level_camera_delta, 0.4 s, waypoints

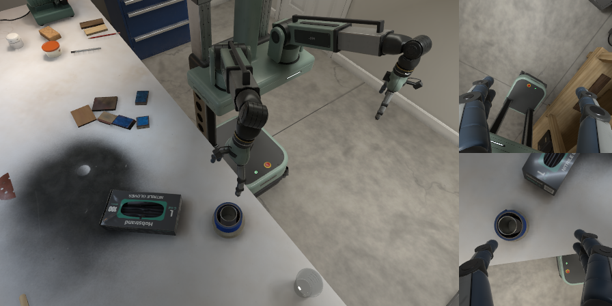R 9 774 463, -27 95 -16, -50 1 87, 123, tips 0 -71 145, 12 69 147, -12 70 146. L 604 775 792, 0 100 0, -45 0 -90, 126, tips 0 75 145, 12 -74 147, -12 -74 147. Camera 1848, 2 82 58, 100 -2 0

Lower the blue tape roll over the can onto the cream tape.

R499500505501500500501t500500500i500500500m500500500 L500500500
